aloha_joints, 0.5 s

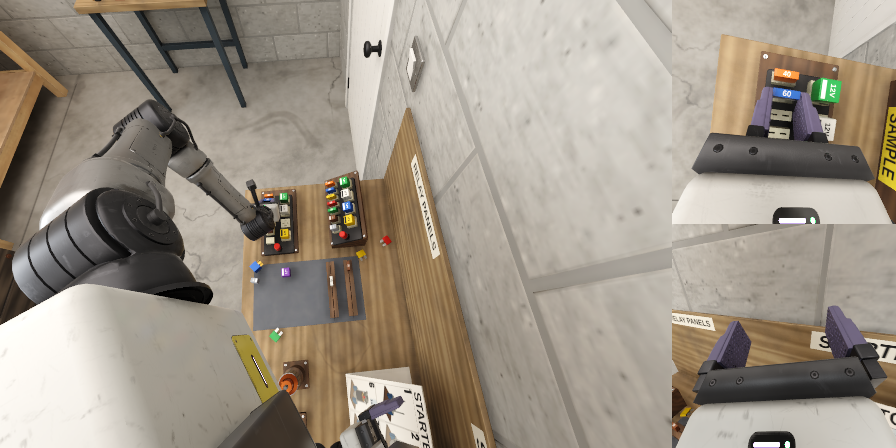R joints -59 -1 -19 135 12 39 138, 196 -156 393, 92 -11 38, -19 -97 17, 94. L joints 15 66 -90 100 -9 -74 -28, 216 510 64, 34 62 -71, 88 -48 0, 28. Torso joints 585. Base. Head 56 69. Camera 191 46 905, 20 30 -93, 83 -56 0
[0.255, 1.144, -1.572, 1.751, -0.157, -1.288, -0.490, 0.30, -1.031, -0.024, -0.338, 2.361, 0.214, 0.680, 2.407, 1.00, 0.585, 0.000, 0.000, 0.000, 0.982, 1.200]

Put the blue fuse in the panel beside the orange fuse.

[0.249, 1.125, -1.572, 1.722, -0.162, -1.280, -0.483, 0.23, -1.031, -0.023, -0.338, 2.362, 0.215, 0.680, 2.407, 1.00, 0.585, 0.000, 0.000, 0.000, 0.980, 1.200]
